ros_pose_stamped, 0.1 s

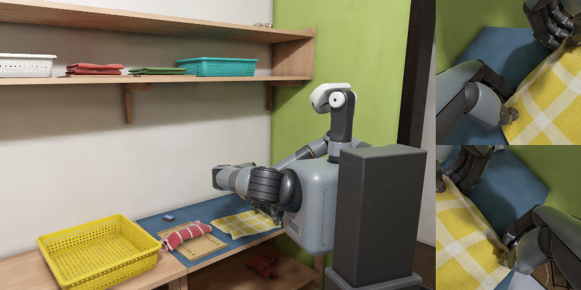R 509 -44 18, 0 2 -100, 51 -86 -1, 8, tips 17 34 124, 25 64 125, 6 54 125, -13 50 121. L 650 -8 17, 0 1 -100, 4 100 1, 7, tips 17 -34 124, 25 -63 126, 6 -54 125, -13 -53 121. Base. Camera -714 583 663, 94 -26 -20, -27 -96 -2
right_pose: {position: {x: 0.5092, y: -0.0438, z: 0.0175}, orientation: {x: -0.965, y: -0.262, z: -0.002, w: 0.008}}
right_gripper: {position: 0.0081}
right_thumb: {thumb_x: 0.0167, thumb_y: 0.0345, thumb_z: 0.1237}
right_index: {index_x: 0.0251, index_y: 0.0643, index_z: 0.1253}
right_middle: {middle_x: 0.0056, middle_y: 0.0539, middle_z: 0.1253}
right_ring: {ring_x: -0.0128, ring_y: 0.0496, ring_z: 0.1210}
left_pose: {position: {x: 0.6498, y: -0.0075, z: 0.0174}, orientation: {x: 0.018, y: 1.000, z: 0.005, w: 0.001}}
left_gripper: {position: 0.0073}
left_thumb: {thumb_x: 0.0165, thumb_y: -0.0344, thumb_z: 0.1238}
left_index: {index_x: 0.0249, index_y: -0.0628, index_z: 0.1259}
left_middle: {middle_x: 0.0056, middle_y: -0.0536, middle_z: 0.1254}
left_ring: {ring_x: -0.0131, ring_y: -0.0535, ring_z: 0.1211}
base: {forward: 0.0000, left: 0.0000, turn_left: 0.000}

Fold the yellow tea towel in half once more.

right_pose: {position: {x: 0.5084, y: -0.0423, z: 0.0133}, orientation: {x: -0.965, y: -0.262, z: 0.001, w: 0.008}}
right_gripper: {position: 0.0000}
right_thumb: {thumb_x: 0.0167, thumb_y: 0.0395, thumb_z: 0.1237}
right_index: {index_x: 0.0253, index_y: 0.0631, index_z: 0.1251}
right_middle: {middle_x: 0.0056, middle_y: 0.0479, middle_z: 0.1243}
right_ring: {ring_x: -0.0121, ring_y: 0.0472, ring_z: 0.1212}
left_pose: {position: {x: 0.6509, y: -0.0031, z: 0.0120}, orientation: {x: 0.018, y: 1.000, z: 0.007, w: 0.000}}
left_gripper: {position: 0.0000}
left_thumb: {thumb_x: 0.0165, thumb_y: -0.0404, thumb_z: 0.1238}
left_index: {index_x: 0.0239, index_y: -0.0538, index_z: 0.1249}
left_middle: {middle_x: 0.0056, middle_y: -0.0476, middle_z: 0.1244}
left_ring: {ring_x: -0.0131, ring_y: -0.0485, ring_z: 0.1211}
base: {forward: 0.0000, left: 0.0000, turn_left: -0.001}
